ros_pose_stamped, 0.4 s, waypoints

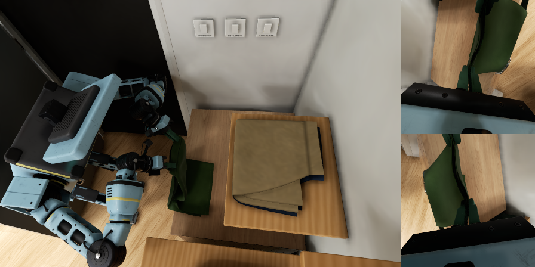R 527 -35 857, 59 29 -76, 79 1 61, 5. L 521 95 864, 60 -22 -77, -79 -1 -62, 4. Base. Camera 795 -425 1817, -15 50 -86, 99 11 -10
right_pose: {position: {x: 0.5267, y: -0.0349, z: 0.8571}, orientation: {x: 0.626, y: 0.698, z: 0.323, w: 0.129}}
right_gripper: {position: 0.0054}
left_pose: {position: {x: 0.5212, y: 0.0950, z: 0.8639}, orientation: {x: -0.641, y: 0.687, z: -0.304, w: 0.156}}
left_gripper: {position: 0.0042}
base: {forward: 0.0000, left: 0.0000, turn_left: 0.000}

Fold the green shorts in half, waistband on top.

right_pose: {position: {x: 0.5241, y: -0.0348, z: 0.8538}, orientation: {x: 0.625, y: 0.697, z: 0.326, w: 0.130}}
right_gripper: {position: 0.0000}
left_pose: {position: {x: 0.5185, y: 0.0949, z: 0.8597}, orientation: {x: -0.641, y: 0.687, z: -0.305, w: 0.156}}
left_gripper: {position: 0.0000}
